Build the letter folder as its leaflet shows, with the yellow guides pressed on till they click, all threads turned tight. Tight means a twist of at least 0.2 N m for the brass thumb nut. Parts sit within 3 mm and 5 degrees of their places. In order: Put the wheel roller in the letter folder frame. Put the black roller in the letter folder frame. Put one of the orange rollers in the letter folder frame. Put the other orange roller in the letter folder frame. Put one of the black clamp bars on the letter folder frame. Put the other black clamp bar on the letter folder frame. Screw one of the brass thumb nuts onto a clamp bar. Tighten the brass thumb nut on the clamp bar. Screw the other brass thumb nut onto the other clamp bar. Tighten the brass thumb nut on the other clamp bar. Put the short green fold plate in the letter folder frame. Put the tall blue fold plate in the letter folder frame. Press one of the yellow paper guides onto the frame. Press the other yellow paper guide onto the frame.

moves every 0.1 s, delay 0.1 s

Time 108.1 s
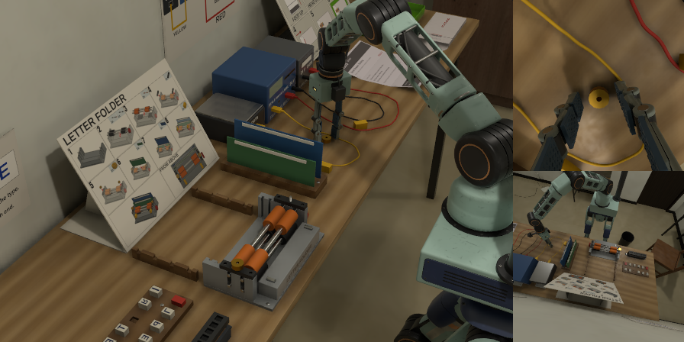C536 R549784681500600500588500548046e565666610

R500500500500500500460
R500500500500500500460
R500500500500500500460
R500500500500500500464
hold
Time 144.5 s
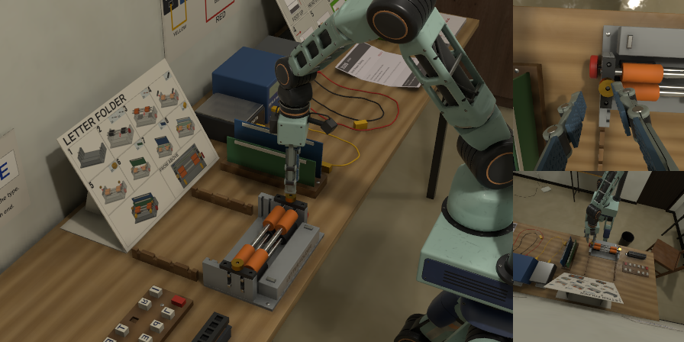C536 R521757596500600501500501400038e560630542

R502493526500456500500
R502493525500456500500
R502494522500456500500
R501495520500455500500
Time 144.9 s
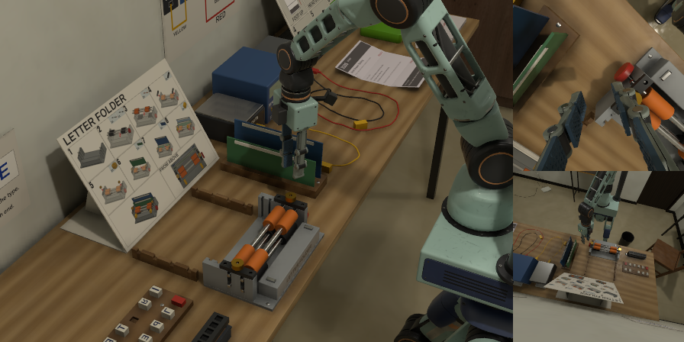C536 R522754607500600501563501422038e563628552

R501496519500456500500
R501495519500456500500
R502495520501456500500
R503495522501456500500
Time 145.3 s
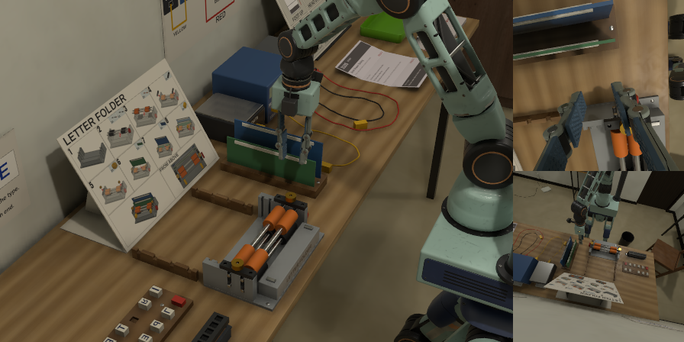C536 R522752616499600500598501479038e566628561

R502495524500456500500
R502495523500455499500
R501497520501456499500
R501498516501457500500
